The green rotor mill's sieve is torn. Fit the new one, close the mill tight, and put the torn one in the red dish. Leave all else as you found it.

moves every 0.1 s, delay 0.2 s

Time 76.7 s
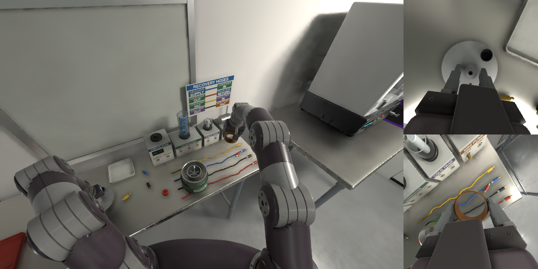C543 R541651411499595533600500503076e544574326 L363699339479595525578501563044e404585301

L501499499501499500460
L501499498500500500464
hold
hold
hold
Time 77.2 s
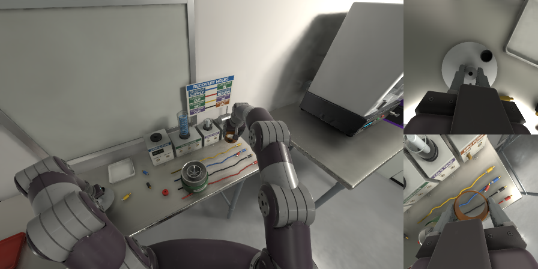C543 R541651411499595533600500503076e544574326 L363698339479594525577500564029e404585301

L502489499
L501477499
L500462500
L501450499
L501445499
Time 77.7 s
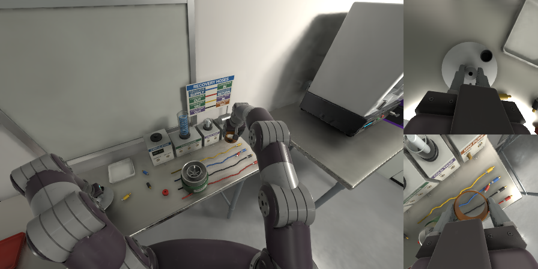C543 R541651411499595533600500503076e544574326 L363694339479595525577500564029e405581301

L501445500
L504448501500501500500
L509453502500502500500
L519463504501504500500
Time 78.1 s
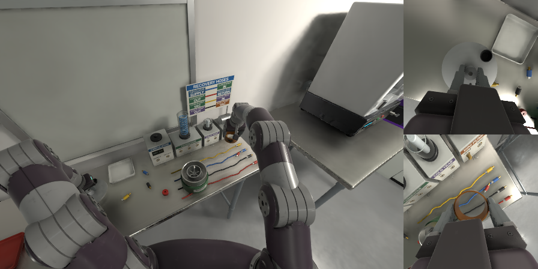C543 R541651411499595533600500503076e544574326 L363673339479595525577500564029e410564296

L528472507501507500500
L539483509500509500500
L547491511500511500500
L552495512500513500500
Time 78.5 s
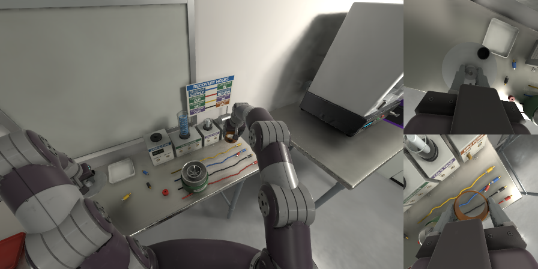C543 R541651411499595533600500503076e544574326 L371657341481594527581500559028e419554292

L553496512500514500500
L554497512500515499500
L554497511501515499500
L553496512501516500500
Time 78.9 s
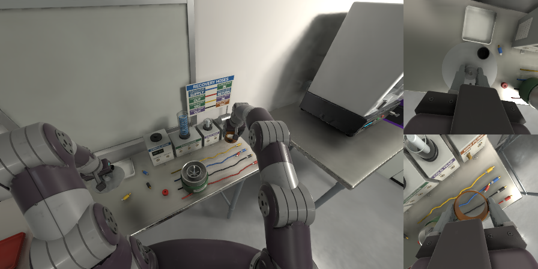C543 R541651411499595533600500503076e544574326 L392655346485595529590501543028e430550292

L553496512500516499500
L554497512500516499500
L554497512501517499500
L554497511501517499500
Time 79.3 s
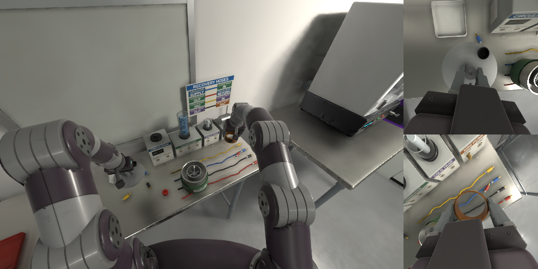C543 R541651411499595533600500503076e544574326 L415655352492595531598501521028e438548292

L553496511501517499500
L554496512500517500500
L554497512500516500500
L554497512501516499500
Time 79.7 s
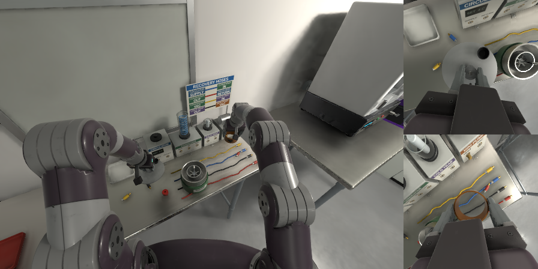C543 R541651411499595533600500503076e544574326 L438655358501595533600500496028e446548294

L554496512501516499500
L553496512501515499500
L554496511501514499500
L553497511500514499500
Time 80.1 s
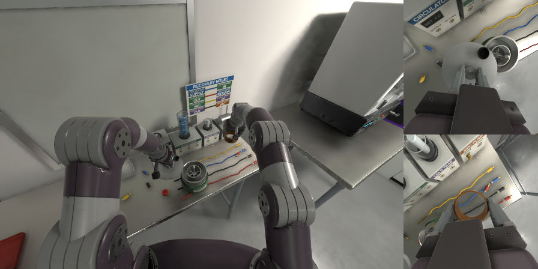C543 R541651411499595533600500503076e544574326 L461655363508595531596501473028e454549297

L550498511500513499500
L536504508501509499500
L519510503
L507510500501502499500
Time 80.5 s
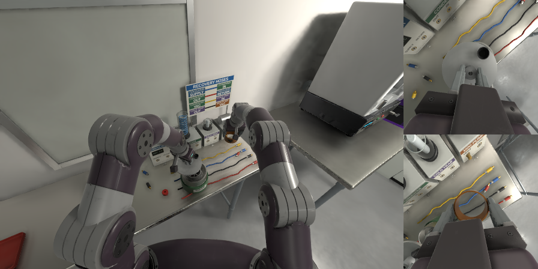C543 R541651411499594533600500503076e543574326 L483655369514595528589501454028e463552302

L501506499
L499502499
hold
hold
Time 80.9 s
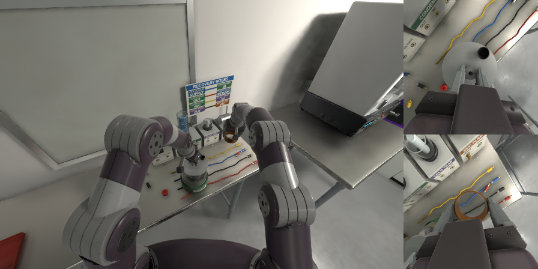C543 R541651410499595533600500503076e543574325 L488659370516595528587500450028e465555305

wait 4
L499498499
hold
hold
hold
L499502498
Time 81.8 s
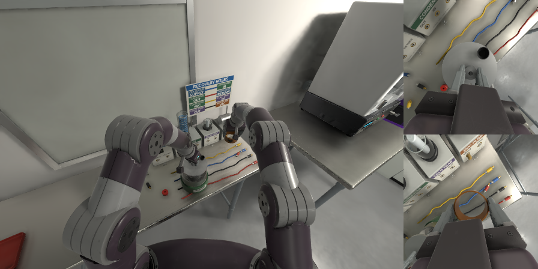C543 R541651411499595533600500503076e543574325 L488659370516595528587500450028e465556306

L498505498
L499505498
L500503499
L500501499
hold
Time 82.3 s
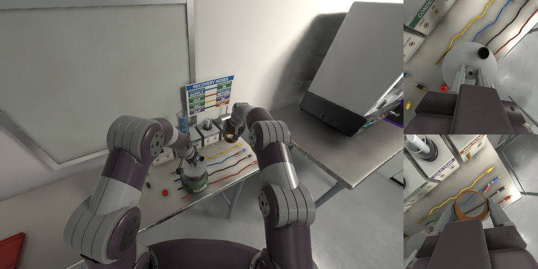C543 R541651411499595533600500503076e543574326 L488662370516595528587500450028e465557307

hold
L500505499
L500511499
L500510499
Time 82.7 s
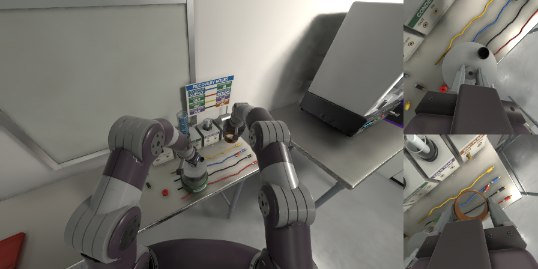C543 R541651411499595533600500503076e543574326 L488663370516595528587500450028e465557307

L500506499
L500502499
hold
hold
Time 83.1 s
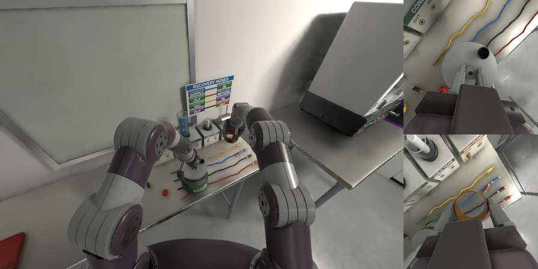C543 R541651411499595533600500503076e544574326 L488668370516595528587500450028e466560309

L500504499
Re500503501 L499509499e502505509
L500510499
L500508499
L500505499
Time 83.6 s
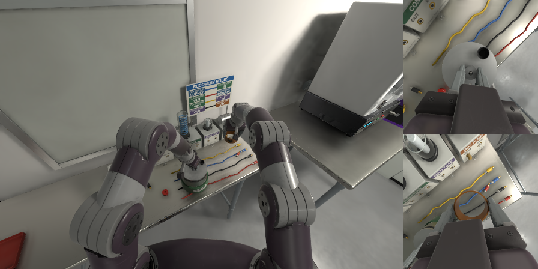C543 R541651411499594533600500503076e544574326 L488670370516595528587500450028e467561311

L500503499
hold
hold
hold
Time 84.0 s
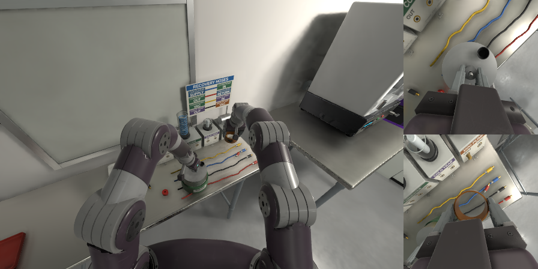C543 R541651411499594533600500503076e544574326 L488673370516594529587500450028e467563313

L499501499499499500516
hold
hold
hold
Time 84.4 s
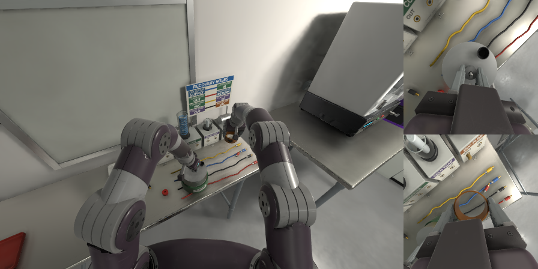C543 R541651411499594533600500503076e543574326 L488673370516594529587500451028e467563313

hold
hold
L500500499500500500500
hold
L500494498
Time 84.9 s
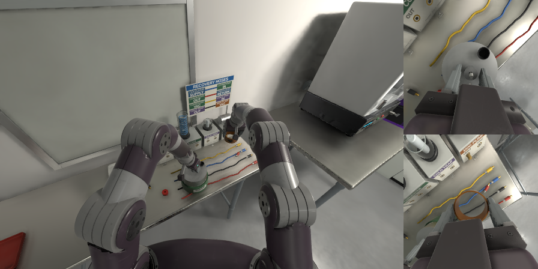C543 R541651411499595533600500503076e543574326 L488674370516595528587500451044e467563313

L500484498
L498474498
L496467497499499500500
L488471493496496500503
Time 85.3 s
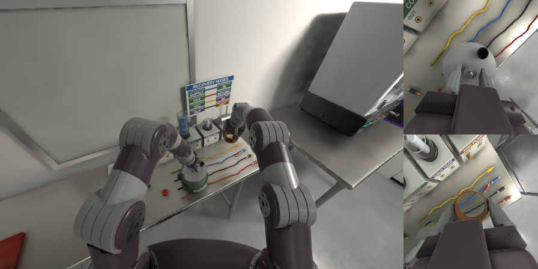C543 R541651411499595533600500503076e543574325 L488671370516594529587500451044e467561312

L474484486492491501500
L462495481490486501500
L455501478489484502500
L453504476488482503505
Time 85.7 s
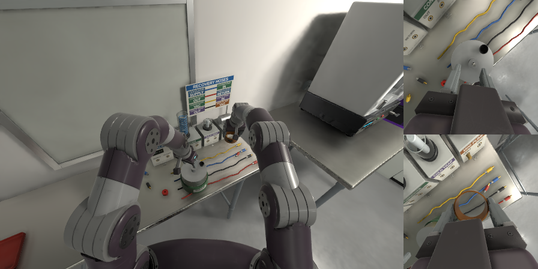C543 R541651411499594533600500503076e543574326 L482660367514596524590498457047e463554306

L453505476488481504500
L457508478489482504500
L463514481491484504500
L471522484493487504503
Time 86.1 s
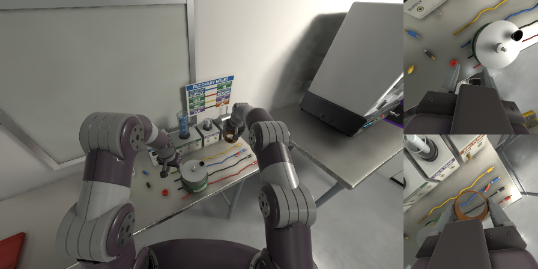C543 R541651411499595533600500503076e544574326 L462661357506599511598496482052e455552304

L479530488495490503500
L487538493498494502500
L494545496499497502500
L498541497
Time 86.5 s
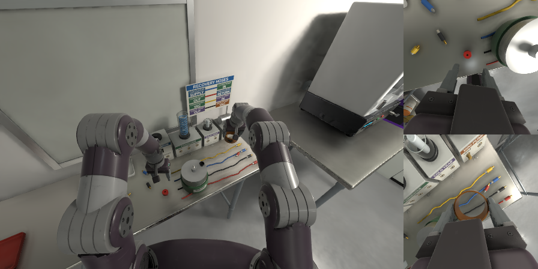C543 R541651411499594533600500503076e544574326 L449670351501600501600499503055e450556310

L500532497
L500521498
L500512498
L500506499
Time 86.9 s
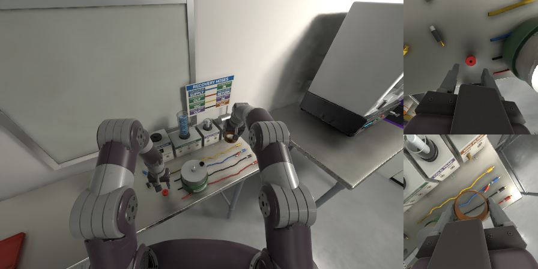C543 R541651411499595533600500503076e544574325 L447688350500600499600500505055e450568319

hold
hold
hold
hold
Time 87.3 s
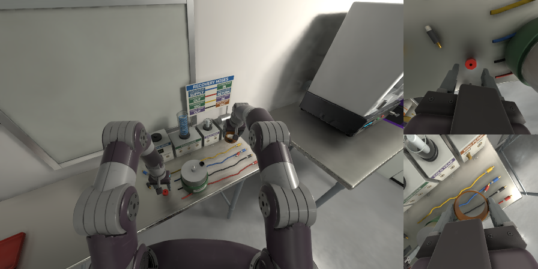C543 R541651411499595533600500503076e544574325 L447691350500600500600500505055e449570321

hold
L500507498
L500514498
L500517498
L500517499
L500516499
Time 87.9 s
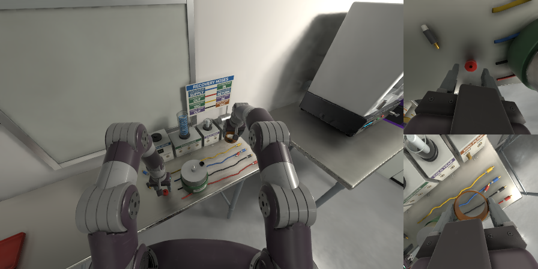C543 R541651411499594533600500503076e544574326 L447696350500600500600500505055e449573323

L500513498
L500509499
L501505499
hold
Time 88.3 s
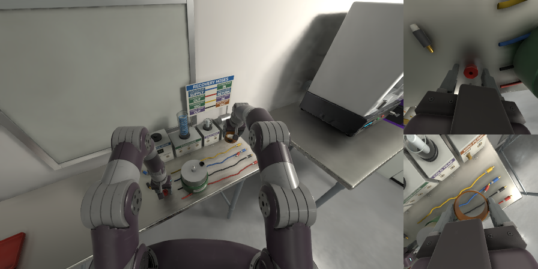C543 R541651411499594533600500503076e544574325 L447703350500600500600500505055e449579326

L500500499
hold
L500499499500500500460
L500499499500500500460
L500499499500500500466
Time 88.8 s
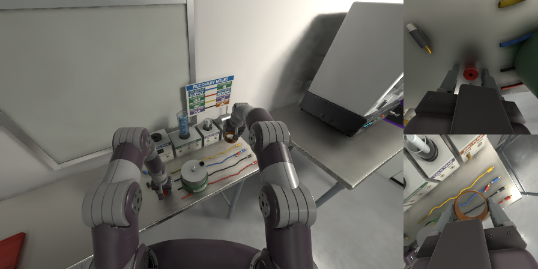C543 R541651411499595533600500503076e544574325 L447704350500600500600500505055e449580327

hold
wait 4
L500489499501498500500
L500478499501495500500
L501464499500487500500
